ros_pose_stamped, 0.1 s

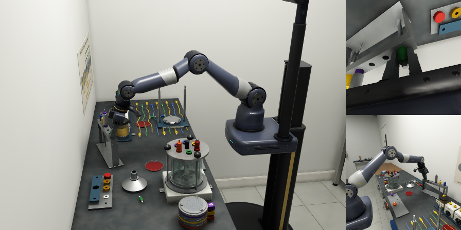R 759 114 1020, 34 0 -94, -4 100 -1, 19. Base. Camera 673 1534 1713, -12 -91 -39, -99 13 0
pose: {position: {x: 0.7593, y: 0.1137, z: 1.0196}, orientation: {x: -0.019, y: 0.985, z: -0.001, w: 0.172}}
gripper: {position: 0.0188}
base: {forward: 0.0000, left: 0.0000, turn_left: 0.000}

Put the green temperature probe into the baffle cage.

pose: {position: {x: 0.7592, y: 0.1138, z: 1.0196}, orientation: {x: -0.018, y: 0.985, z: 0.003, w: 0.173}}
gripper: {position: 0.0109}
base: {forward: 0.0000, left: 0.0001, turn_left: 0.000}
